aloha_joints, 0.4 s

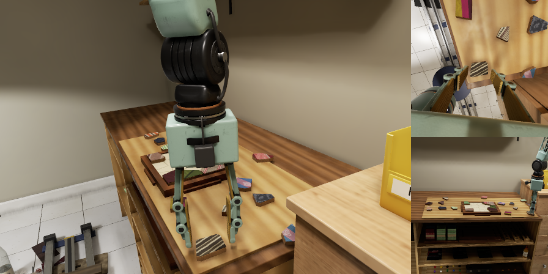R joints -35 24 141 0 15 -34, 416 268 859, 0 0 -100, 93 -36 0, 73. Torso joints 35. Base. Camera 229 -177 1230, 38 86 -33, 90 -42 -7
[-0.607, 0.415, 2.463, -0.002, 0.260, -0.598, 0.42, 0.035, 0.000, 0.000, 0.000]

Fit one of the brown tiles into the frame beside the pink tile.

[-0.604, 0.427, 2.462, 0.002, 0.255, -0.596, 0.42, 0.035, 0.000, 0.000, 0.000]
